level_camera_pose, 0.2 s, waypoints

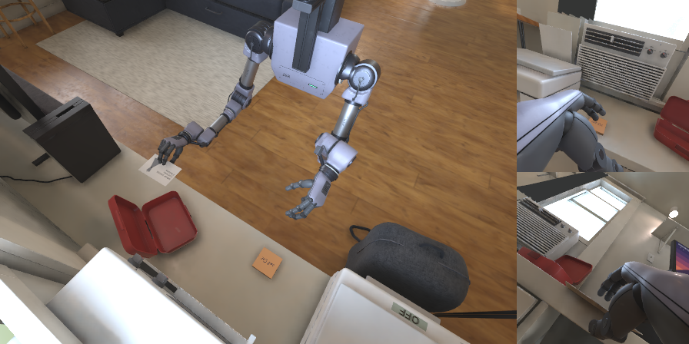R -362 896 626, -40 39 -83, -17 -92 -35, 40, tips 15 19 125, 23 74 126, 5 74 125, -11 40 66, -27 37 60. L 126 744 380, -79 62 -4, 1 7 100, 82, tips 14 2 125, 25 -95 126, 5 -95 126, -11 -40 66, -27 -37 60. Base. Camera 898, 3 84 55, 100 -3 0
R409724407460539417483408465040t500500500i500500500m500500500r500500500l500500500 L531686345421562496501507600082t500500500i500500500m500500500r500500500l500500500 B500500500

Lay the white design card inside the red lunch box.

R409724407460539417483408465032t500504500i499494500m500495500 Lm500501500r500500501
